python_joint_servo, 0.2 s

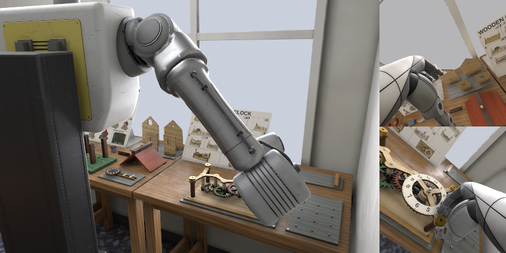R joints -31 46 -7 123 16 -49 35, 355 -471 96, -1 -1 -100, 99 -12 -1, 29, tips 15 28 134, 25 73 135, 7 73 135, -11 44 71. L joints 80 66 -89 122 47 -65 87, 648 202 370, 0 0 -100, -100 0 0, 104, tips 9 10 133, 25 -112 135, 6 -113 135, -11 -113 131. Torso joints 911. Base. Camera -565 -525 607, 90 32 -29, 33 -94 -2
right.servo_j([-0.542, 0.800, -0.118, 2.152, 0.280, -0.862, 0.605])
right.gripper.move(0.029)
right.move_thumb(0.015, 0.028, 0.134)
right.move_index(0.025, 0.073, 0.135)
right.move_middle(0.007, 0.073, 0.135)
right.move_ring(-0.011, 0.044, 0.071)
left.servo_j([1.391, 1.155, -1.545, 2.136, 0.816, -1.138, 1.527])
left.gripper.move(0.104)
left.move_thumb(0.009, 0.010, 0.133)
left.move_index(0.025, -0.112, 0.135)
left.move_middle(0.006, -0.113, 0.135)
left.move_ring(-0.011, -0.113, 0.131)
torso.move(0.911)
base.move(0.000, 0.000, 0.000)

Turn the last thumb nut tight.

right.servo_j([-0.529, 1.169, -0.259, 2.094, 0.683, -0.489, 0.244])
right.move_thumb(0.015, 0.027, 0.134)
right.move_index(0.026, 0.074, 0.135)
right.move_middle(0.007, 0.074, 0.135)
right.move_ring(-0.011, 0.043, 0.071)
left.servo_j([1.391, 1.155, -1.545, 2.134, 0.817, -1.137, 1.525])
